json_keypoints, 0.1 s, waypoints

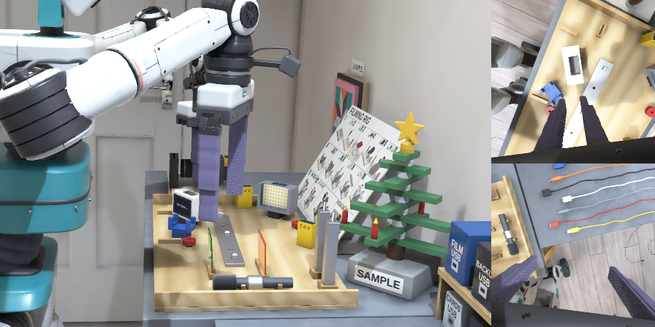R 330 -389 253, 0 0 -100, -42 -91 0, 128. L 380 149 143, -1 1 -100, 87 50 0, 25. Base. Camera 168 -1322 535, 20 95 -24, 98 -19 5
{"right": {"points": [330.2, -388.9, 372.8, 361.3, -322.0, 252.6, 298.8, -456.2, 253.0]}, "left": {"points": [380.5, 147.7, 263.3, 399.1, 160.2, 143.3, 359.9, 137.9, 143.3]}, "base": [0.0, 0.0, 0.000]}

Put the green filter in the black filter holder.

{"right": {"points": [329.9, -389.4, 372.2, 361.7, -322.4, 252.4, 299.5, -456.7, 252.1]}, "left": {"points": [378.2, 58.3, 262.0, 400.1, 64.4, 142.1, 356.9, 51.5, 142.0]}}
